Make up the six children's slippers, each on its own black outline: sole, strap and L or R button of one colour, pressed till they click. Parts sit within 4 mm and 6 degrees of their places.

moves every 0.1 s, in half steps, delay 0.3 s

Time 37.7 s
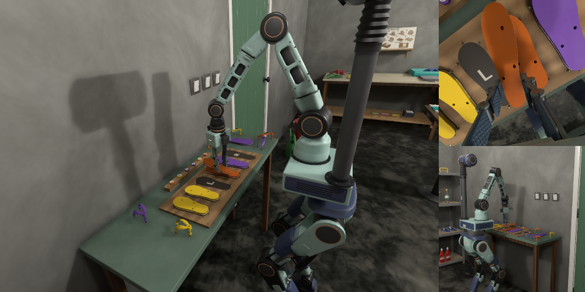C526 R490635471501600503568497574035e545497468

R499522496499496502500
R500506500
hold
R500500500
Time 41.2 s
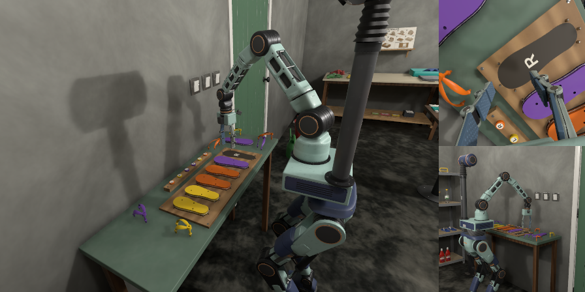C526 R503636544501600498556498417071e542508490

R520506621504584499500e490564556
R516518603503574499500
R513532579503558499500
R505538546504534501500
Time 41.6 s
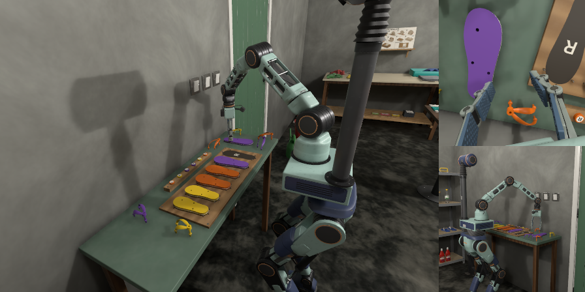C526 R507637571500600499493499400071e538520501

R502534518504512501500
R501520503502502501500
R498506499
hold
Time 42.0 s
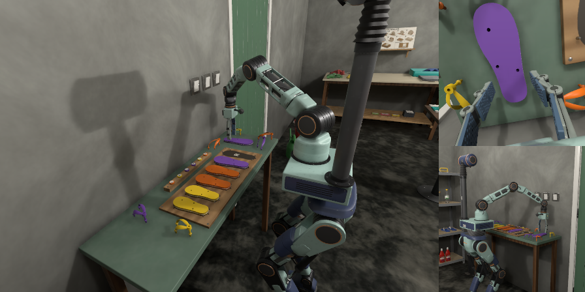C526 R510643586500600499458499409071e536534512

hold
hold
hold
R500510500
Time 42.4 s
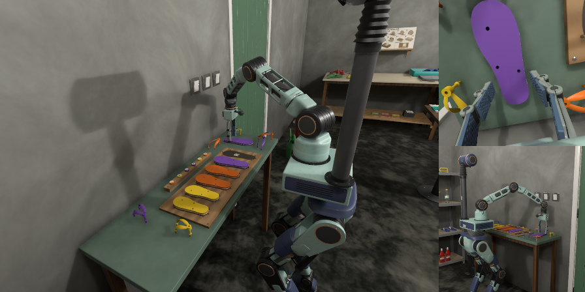C526 R510645586500600500457500410071e536535512

R500518500
R500522500
R500518500500500500463
R500512500
R500506500
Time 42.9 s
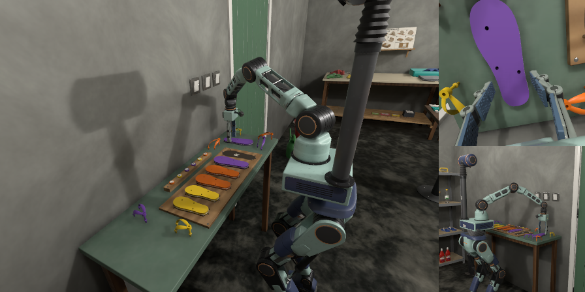C526 R510647586500600500458500409071e535536513

hold
hold
hold
hold
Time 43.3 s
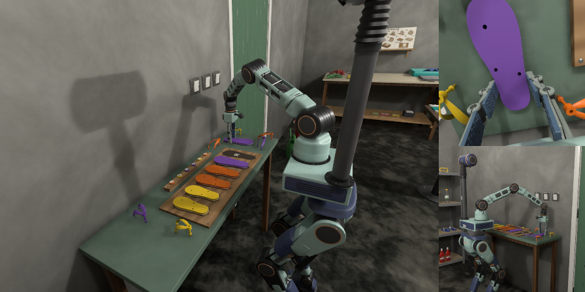C526 R510650586500600500458500409054e535537513

hold
hold
R501484498500496500500
R501466492500486500500
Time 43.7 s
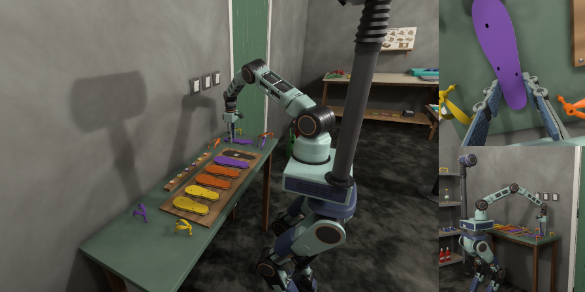C526 R510650586500600500458500409040e535537513

R507456473500460500500
R514460454500432500500
R518470441500412500500
R518482434498402499500
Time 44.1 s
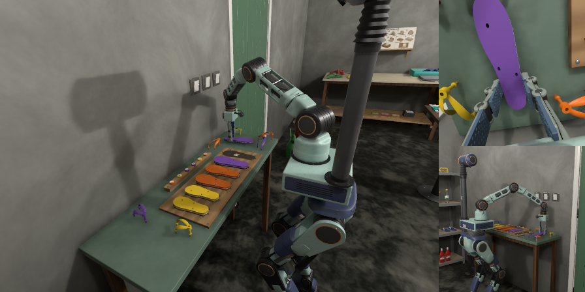C526 R510646585500600500462500407038e536535512

R519490432498400499500
R519492431498398499500e544452481
R519490431498398499500
R519490432498398499500
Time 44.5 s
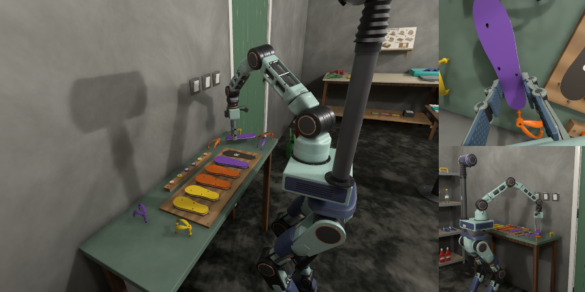C526 R513640573500600501524501403038e542521505

R519492432498398499500
R521492433498398499500
R519490432498400499500
R519490432498398499500
